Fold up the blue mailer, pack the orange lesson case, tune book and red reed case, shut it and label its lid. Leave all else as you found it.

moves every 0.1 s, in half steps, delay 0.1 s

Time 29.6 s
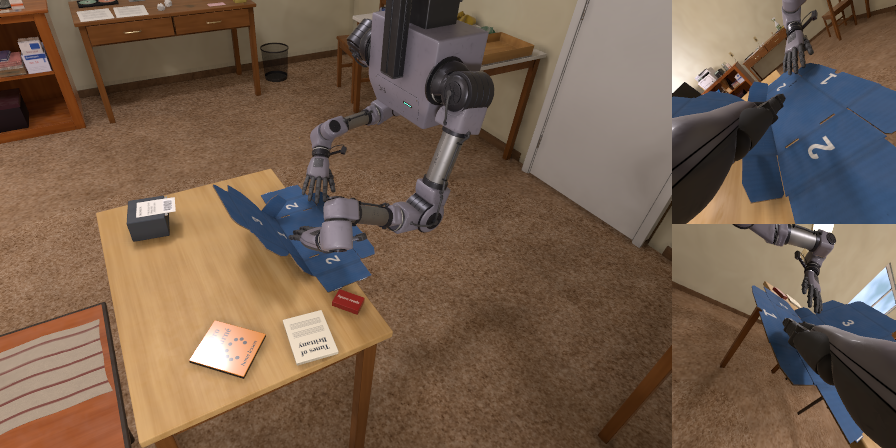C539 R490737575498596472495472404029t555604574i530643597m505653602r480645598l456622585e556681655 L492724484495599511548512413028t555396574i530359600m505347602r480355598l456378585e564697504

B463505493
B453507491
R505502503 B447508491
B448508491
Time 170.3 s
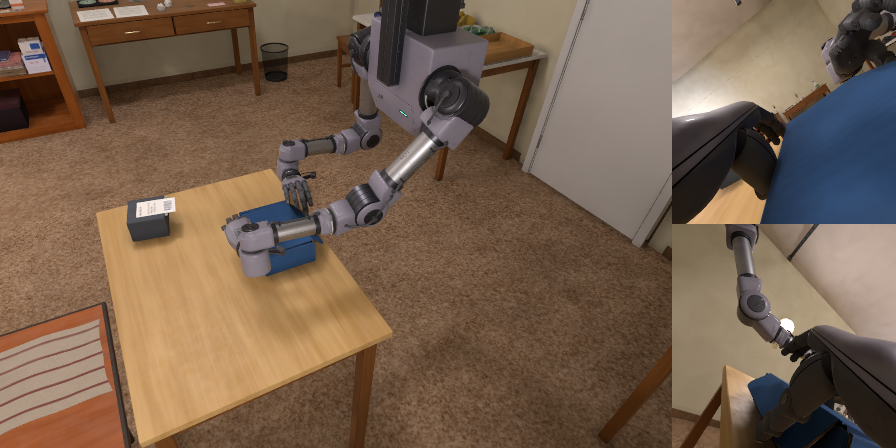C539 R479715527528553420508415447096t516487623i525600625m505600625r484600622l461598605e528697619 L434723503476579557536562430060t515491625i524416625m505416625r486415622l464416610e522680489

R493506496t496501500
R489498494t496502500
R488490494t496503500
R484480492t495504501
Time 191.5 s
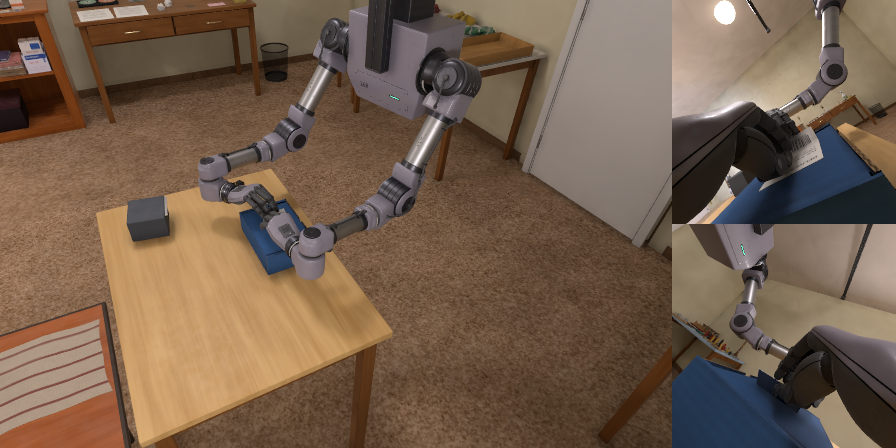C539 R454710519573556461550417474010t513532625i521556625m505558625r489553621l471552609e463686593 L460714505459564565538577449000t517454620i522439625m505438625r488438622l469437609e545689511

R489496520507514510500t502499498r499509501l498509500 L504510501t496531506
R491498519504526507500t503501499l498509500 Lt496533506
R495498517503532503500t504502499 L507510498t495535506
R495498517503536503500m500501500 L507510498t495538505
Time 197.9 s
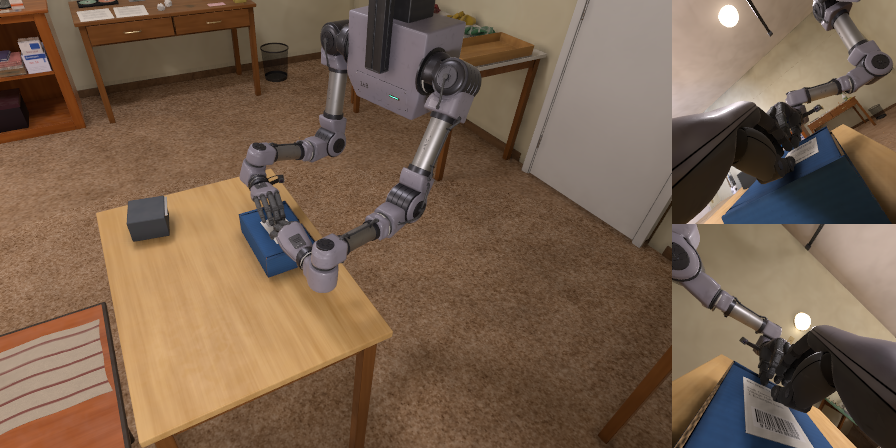C539 R462709504535563431523423441015t515532624i522561626m505562625r488562622l469563609e496698605 L468713493459564565539577449007t517460623i522439625m505438625r488438622l469437609e551687502

R497518506i500501500r500500499l500501500 Lt496521504
R496516510r500500499l500501500 Lt496523504
R495512514r500499500 Lt495525504
R491508521t499496501r500500501l500499500 Lt495526504
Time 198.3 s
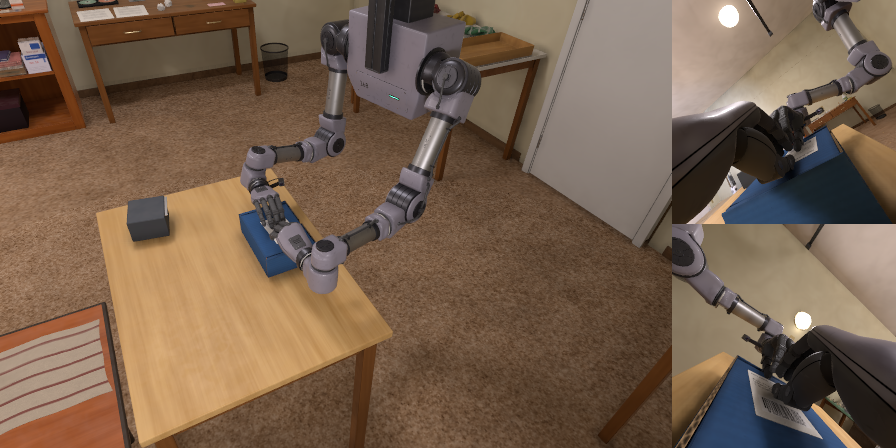C539 R461712505535563431523423441009t516537623i522561625m505561625r488562621l468563609e494699607 L468713492459564566539577449006t517460622i522439625m505438625r488438622l469437609e551687502

R485506527t499493502 Lt494528503
R481504532t498491503 Lt494529503
R483504533t498490503 Lt493530503
R484504532t498489503 Lt493531503
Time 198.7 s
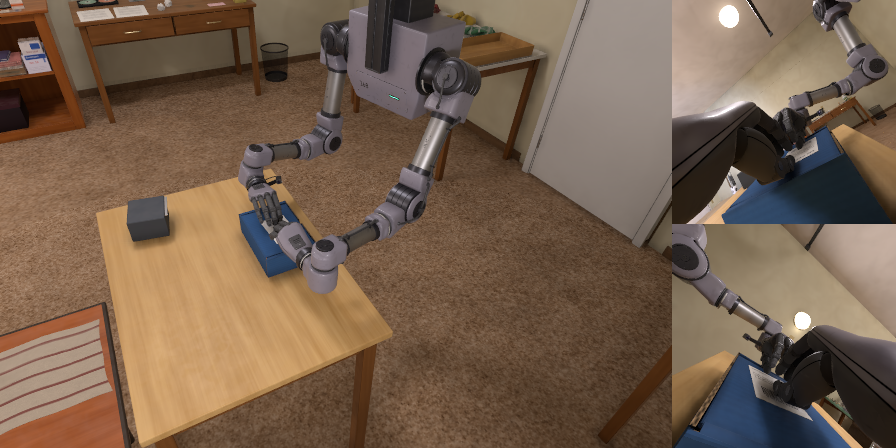C539 R457713511535563431523423441008t516538623i522561625m505561625r488562622l469563609e491699614 L468713493459564566539577449007t517461622i522439625m505438625r488438622l469437609e551687502

R483506533t498488502 Lt493532503
R483506533t498487502 Lt492533503
R483506533t498486502 L506514500t492534503
R489506523t498485503
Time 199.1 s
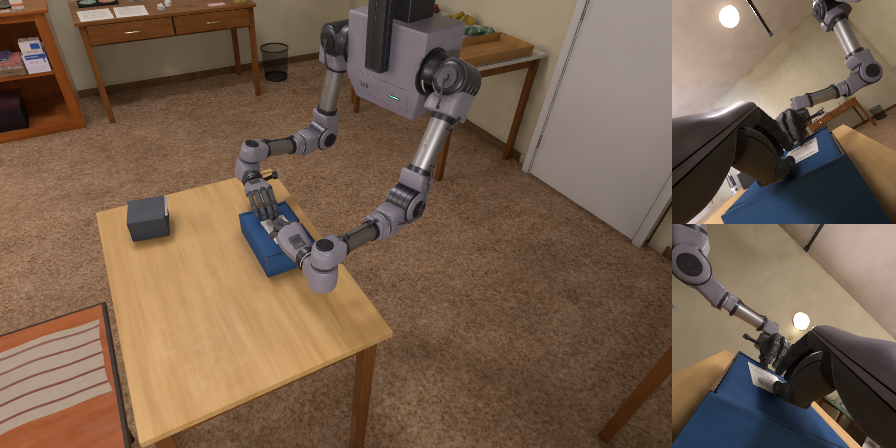C539 R454712517535563431523423441009t516537623i522561625m505561625r488562622l469563609e486698621 L468713493459563566539577449008t517462622i522439625m505438625r488438622l469437609e551687502

R496506510t498484503 Lt492535503
Rt497483503 Lt492536503
R502508504t497483503 Lt491537503
Rt497482503
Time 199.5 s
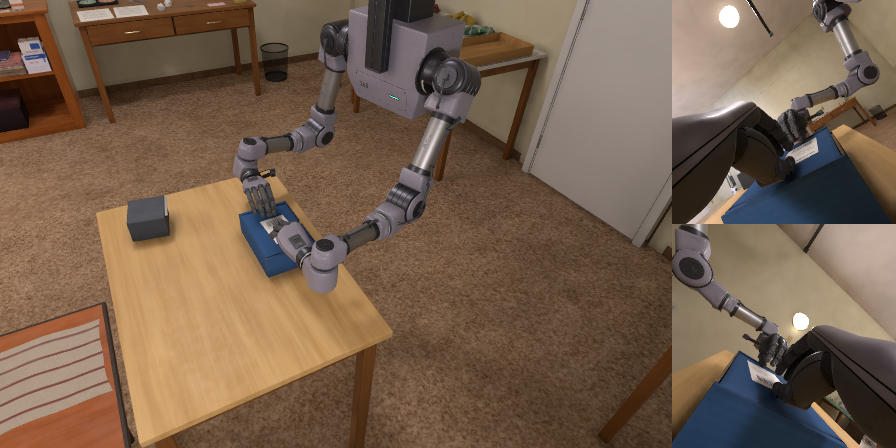C539 R452712519535563431523422441010t516536623i522561625m505561625r488562622l469563609e485698622 L468713493459563566539577449009t517462622i522439625m505438625r488438622l469437609e551687502

Rt497481503 Lt491537502
R500484506t497480503 L506492500
R500452506t497479503i500501500l500501500 L507460498t491540501i500498500m500498500r500498500l500498500
R480442525503496503500t498480501i500504500m500504500r500504500l499504500 L526450481497494497500t493538499i501495500m500495500r500495500l499495500
R452450551506492505500t501496499i501508500m500508500r499507500l498507500 L555460456493488496500t497529497i501492500m500492500r499492500l498492500
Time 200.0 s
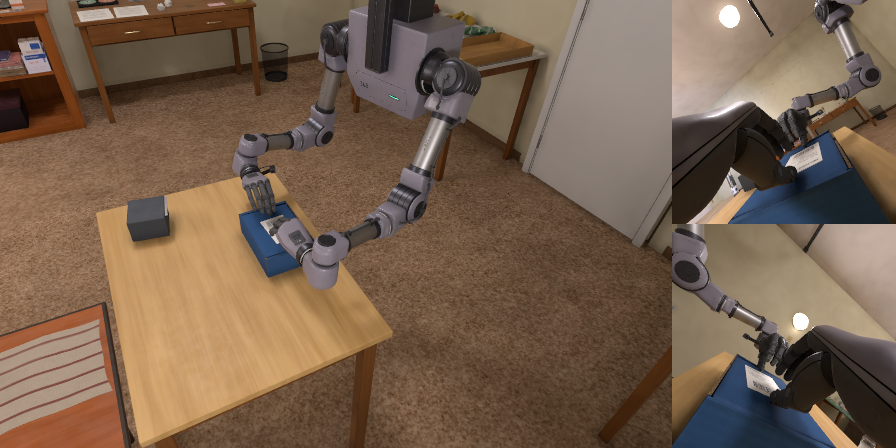C539 R452708520534564431523423441025t513521626i522561625m505561625r488562622l469563609e485698623 L468708493460564566539577449027t511480625i522438625m505438625r488438622l469437609e552688502

R434464570507490507500t502503498i501510500m500510500r499510500l498509500 L572470447493484496500t501517496i501490500m500490500r499490500l498490500
R431468576509490508500t502503498i501511500m500511500r499510500l498510500 L576472445493484496500t504502499i501489500m500489500r499489500l498490500
R433468574509490508500t501498499i501511500m500511500r499511500l498510500 L576472445493484496500t506485501i501489500m500489500r499489500l498490500
R430466574509490508500t501493500i501511500m500511500r499511500l498510500 L578470441493482496500t505484502i501489500m500489500r499490500l498492500
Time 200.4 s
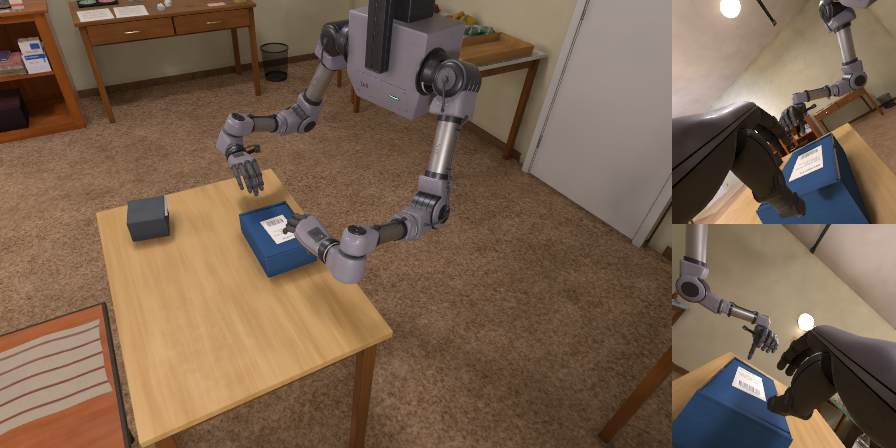C539 R438698536535570438533429438041t515518624i523574625m505574625r487574622l466575609e462686641 L484700481454569556548572450066t511506623i523425625m505425625r487424622l466424609e575689494

R430468574507490507500t500490500i501510500m500511500r499511500l498510500 L576472443493482496500t503492501i501489500m500489500r499490500l498490500
R433470571507488507500t500490500i501510500m500510500r499510500 L573474445493484496500t501500500i501491500m500491500r499491500l499494500
R452478551506492505500t500493500 L575472444491484495500
R481490520 L572472444491484495500l500499500
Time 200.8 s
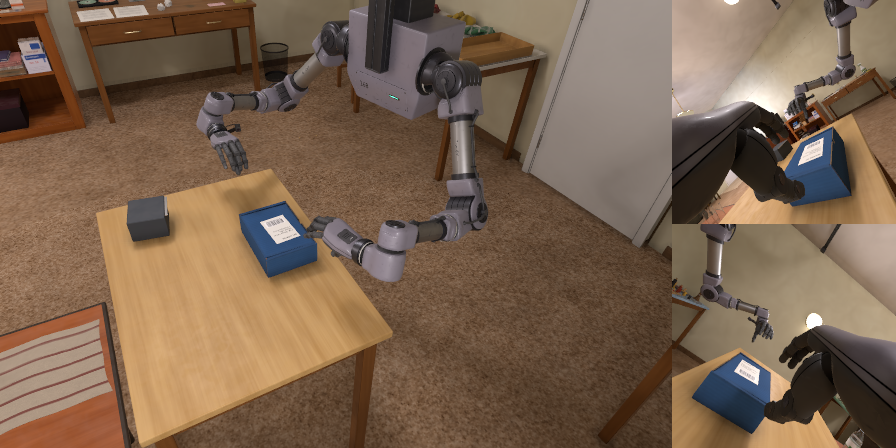C539 R423691552536575445541434437066t515507624i524587626m505588625r486587622l464586609e449673650 L500694468450574545557567453068t515495624i524412625m505412625r486412622l464414609e598680485

L553482462494488497500l500499500
L522494485l500499500
L501500499l500498500
L496500502
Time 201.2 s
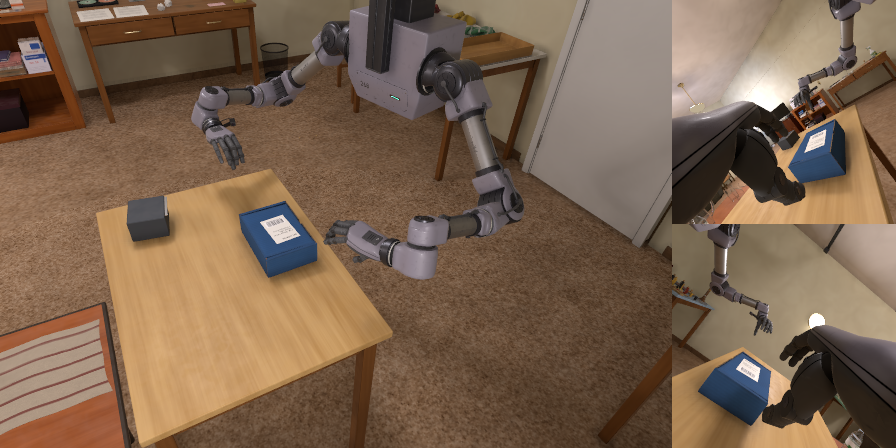C539 R422690553536576445542435437070t515504625i524589626m505589625r485589622l464586609e449672650 L509691461449577539562564454070t515496624i524411625m505411625r485410622l463412609e607673481

hold
hold
R500502500
R497502503 L499502501
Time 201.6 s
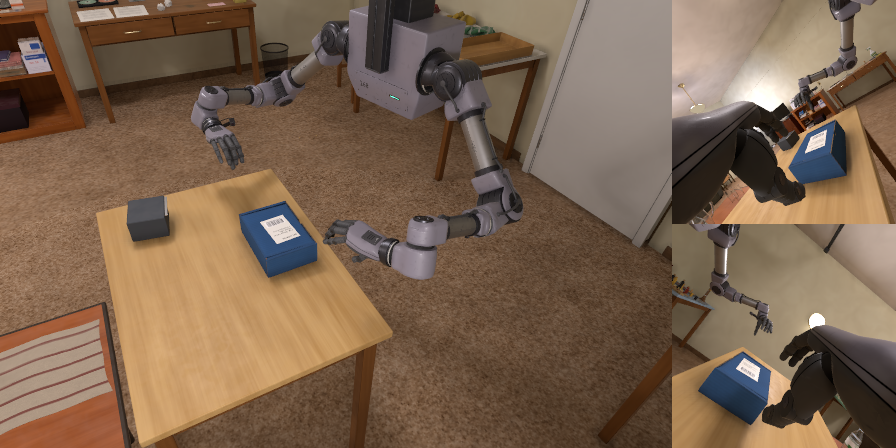C539 R422690553536576445542435437070t515504625i524589626m505589625r485589622l464586609e449673650 L509691461449577539562564454070t515496624i524411625m505411625r485410622l463413610e607673481

hold
hold
hold
hold
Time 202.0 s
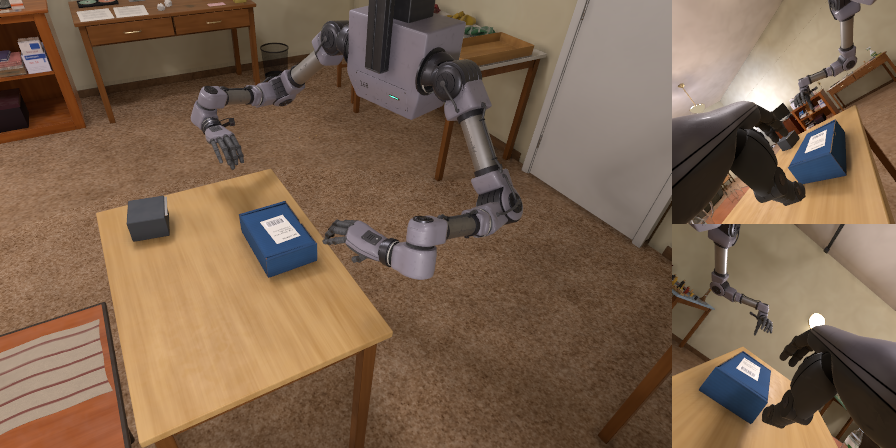C539 R422690553536576445542435437070t515504625i524589626m505589625r485589622l464586609e449672650 L509691461449577539562564454070t515496624i524411625m505411625r485410622l463413610e607674482

hold
hold
hold
hold
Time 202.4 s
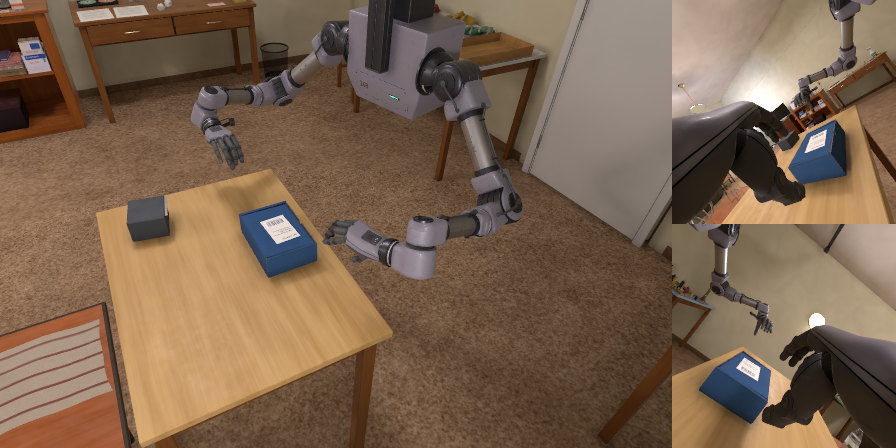C539 R422690553536576445542435437070t515504625i524589626m505589625r485589622l464586609e449672650 L509691461449577539562564454070t515496624i524411625m505411625r485410622l463413610e607674482

hold
hold
hold
hold
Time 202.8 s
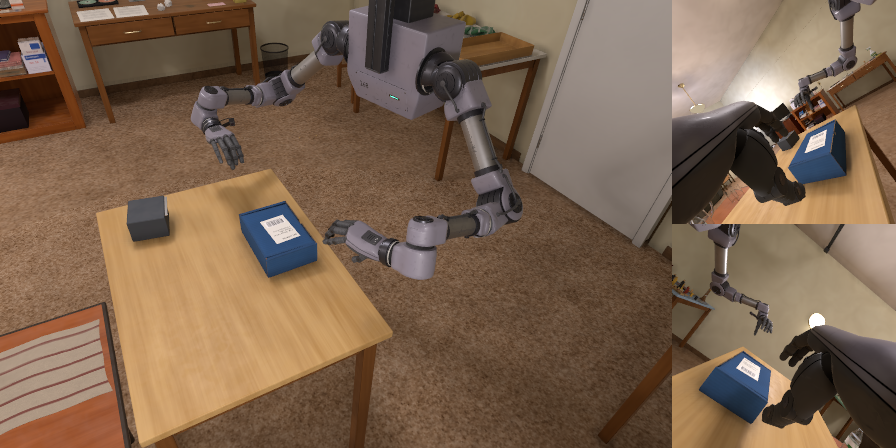C539 R422690553536576445542435437070t515504625i524589626m505589625r485589622l464586609e449672650 L509691461449577539562564454070t515496624i524411625m505411625r485410622l463413610e607674482

done
